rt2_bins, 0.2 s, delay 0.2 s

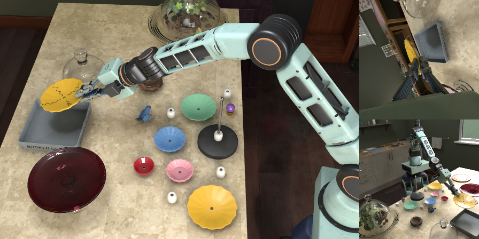R 797 -179 192, 80 1 -60, -60 1 -80, 6. Base. Camera 304 623 1143, 16 -62 -77, -97 -24 0

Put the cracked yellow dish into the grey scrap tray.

0 146 131 117 127 130 103 255 128 128 128
